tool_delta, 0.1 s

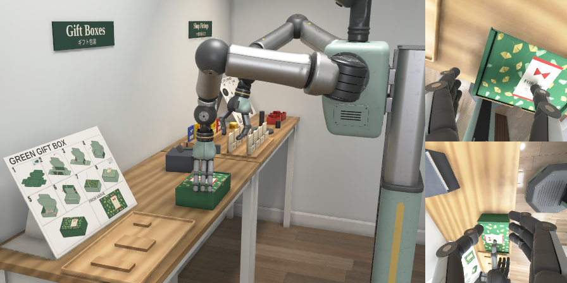R 83 432 1784, -22 97 -11, 93 18 -31, 45, tips 0 -32 145, 23 30 146, 0 31 147, -23 31 146. L -21 543 1536, -1 100 -2, 4 2 100, 126, tips 0 73 145, 23 -72 147, 0 -72 146, -23 -72 147. Base. Camera 1408, 0 25 97, 100 -2 0

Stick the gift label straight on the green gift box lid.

R500500500500500500501t500500500i500501500m500500500r500500500 L496499512501500500499t500500500i500500500m500500500r500501500 B500500500
